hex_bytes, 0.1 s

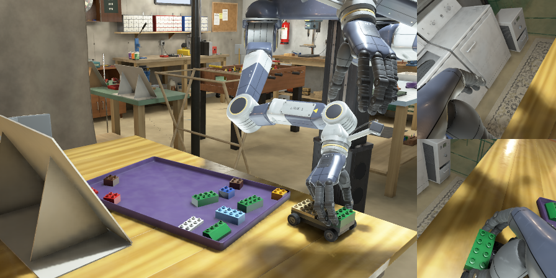R 296 408 832, 24 93 -28, -74 -1 -67, 58, tips 16 10 124, 24 83 125, 6 83 125, -10 43 56, -22 42 51. L 247 126 712, -16 99 -2, -19 -1 98, 96, tips 15 12 123, 21 -106 124, 4 -106 125, -13 -107 122, -28 -104 102. Base. Camera 1426, 0 27 96, 100 -1 0

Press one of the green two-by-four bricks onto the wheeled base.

8008008008008008008E6800800800800800800800800800800800800800800800800800800800800800000800800800800800800800800800800800800800800800800800800
